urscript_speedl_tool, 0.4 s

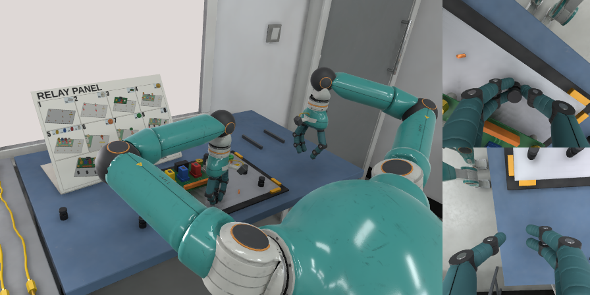R 317 505 998, 0 100 0, -58 0 81, 30, tips 0 -24 146, 12 23 147, -12 23 146. L 29 598 841, -1 100 1, -39 1 -92, 9, tips 0 14 145, 12 -11 146, -12 -13 146. Base. Camera 623, 4 46 89, 100 -8 0

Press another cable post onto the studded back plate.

speedl(in_tool([0.000, 0.000, 0.000, 0.00, 0.00, 0.00]), a=5) # right
rq_move(195) # right
set_thumb([0.000, 0.000, 0.000]) # right
set_index([0.000, 0.000, 0.000]) # right
set_middle([0.000, 0.000, 0.000]) # right
speedl(in_tool([0.000, 0.000, 0.000, 0.00, 0.00, 0.00]), a=5) # left
rq_move(216) # left
set_thumb([0.000, 0.024, 0.004]) # left
set_index([0.000, -0.023, 0.004]) # left
set_middle([0.000, -0.022, 0.004]) # left
set_base([0.000, 0.000, 0.000])
